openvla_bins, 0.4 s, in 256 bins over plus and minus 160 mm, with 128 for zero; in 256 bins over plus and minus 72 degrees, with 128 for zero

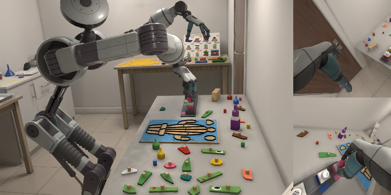R 235 -4 1528, 8 96 27, 39 22 -89, 20, tips 21 29 153, 22 86 155, 8 55 82. L 355 -421 1990, 8 95 29, -87 -7 48, 119, tips 22 14 152, 30 -130 154, 6 -130 154. Base. Camera 557, -8 -95 -29

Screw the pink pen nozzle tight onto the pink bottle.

129 128 128 123 56 107 44 128 129 128 128 128 128 128 128 131 128 128 128 128 128 128 255 128 128 128 128 128 128 128 128 128 128 128 128
